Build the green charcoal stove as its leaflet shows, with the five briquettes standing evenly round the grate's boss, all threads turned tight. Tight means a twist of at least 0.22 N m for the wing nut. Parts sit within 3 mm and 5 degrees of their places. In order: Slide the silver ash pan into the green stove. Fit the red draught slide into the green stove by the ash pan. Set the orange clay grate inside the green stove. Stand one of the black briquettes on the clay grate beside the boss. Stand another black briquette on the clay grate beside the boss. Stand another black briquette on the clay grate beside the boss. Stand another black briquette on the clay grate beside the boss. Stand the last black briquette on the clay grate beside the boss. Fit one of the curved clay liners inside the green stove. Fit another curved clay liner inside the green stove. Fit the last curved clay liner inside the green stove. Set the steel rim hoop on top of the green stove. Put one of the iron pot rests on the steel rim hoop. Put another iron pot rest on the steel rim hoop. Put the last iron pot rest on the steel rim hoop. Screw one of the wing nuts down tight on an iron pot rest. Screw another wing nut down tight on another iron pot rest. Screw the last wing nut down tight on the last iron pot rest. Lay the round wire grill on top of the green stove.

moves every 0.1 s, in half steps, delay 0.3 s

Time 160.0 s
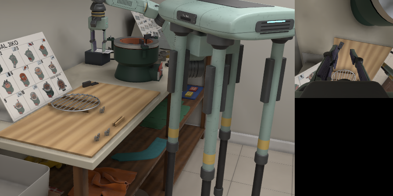C520 R443610702501600500596499472036e522571735

R472558466498530501500e464534498
R484536480498520501500
R492516491
hold
R500500500501500502500
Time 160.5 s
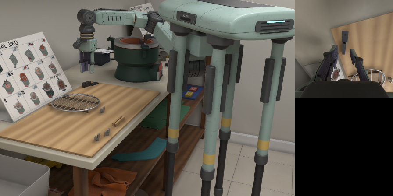C520 R433629689501600500580499440036e511578733

hold
hold
R500516500500502500500
R501534497
R501542497
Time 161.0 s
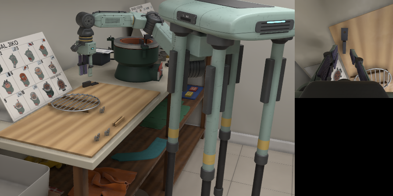C520 R432631689500600500578500438036e511578733

R499542498
R500536500
R502530499
R500518500
R500506500
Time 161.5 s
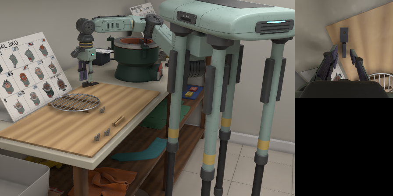C520 R432641688500600500578500437036e510583735

hold
hold
R500500500500502500464
hold
hold
hold
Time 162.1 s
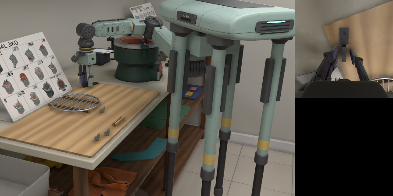C520 R432643688500600500578500437036e510584735

hold
hold
hold
hold
hold
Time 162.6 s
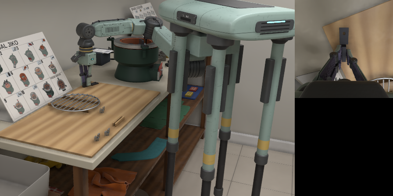C520 R432643688500600500577500437012e510584735

hold
R500484500
R501460502500498500500e504480495
R505432511500488500500e514468495
R516410528500472500500e526466499
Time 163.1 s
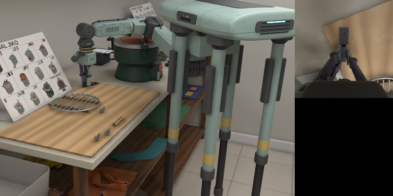C520 R432643688500600500577500437011e510584735

R529400550500454500500
R542406568499436498500
R547414579499426498500
R547420579502424499500e545498516
R547420582502422499500e541494511
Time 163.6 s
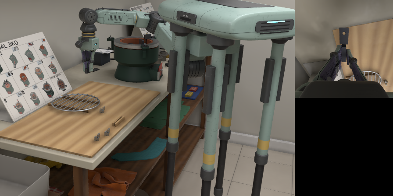C520 R437621696499600500592501460011e519577737

R547420579502422499500e541480503
R549426583502420499500e546474500
R550440584502418499500e544480501
R550460587502418499500e550484502
R549476585502418499500e552484501
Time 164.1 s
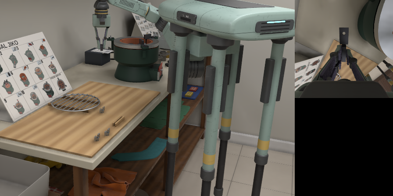C520 R450599718499600499595501532011e532574739

R548488581502420499500e549488500
R544496574500428500500e544492501
R536498563500440500500e536494500
R524498542503458501500e522496500
R512498521503476501500e512498499
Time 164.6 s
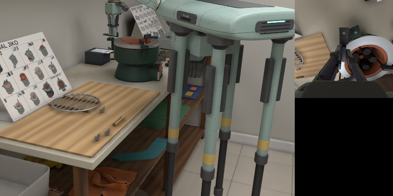C520 R464591741500600499547501588011e545571740

R506500508
R501500502
hold
hold
hold
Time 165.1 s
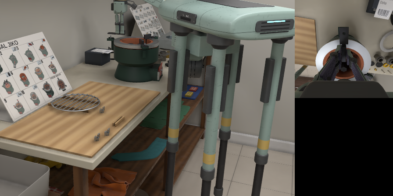C520 R468591749500600500521500598011e548571740

R500512500
R499524498
R500524500
R500522500
R500524500
R499520503
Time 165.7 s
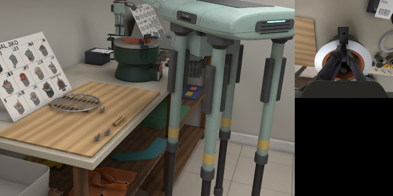C520 R468593749499600500521500598012e550573741

R500506500
hold
hold
R499500503
R501498504
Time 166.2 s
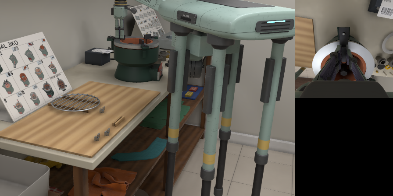C520 R468597749499600500521500598011e550574742

R500498500
R499500498
hold
R499502498
R500502500
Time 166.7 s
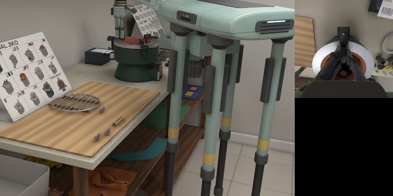C520 R468597749500600500521500598011e549574742

R501504502
hold
hold
R499500498
R499498498
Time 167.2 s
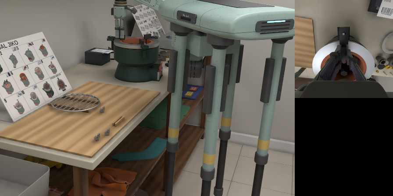C520 R468597749499600500521500598011e550575742

R501498502
R502498506
R502500506
hold
R499502503
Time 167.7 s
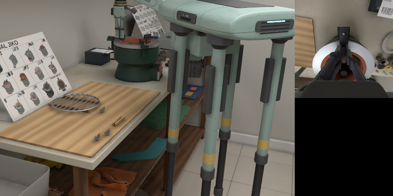C520 R468597749500600499520501598011e549575742

R500504500
hold
hold
hold
R500500500500500500512
Re502492496
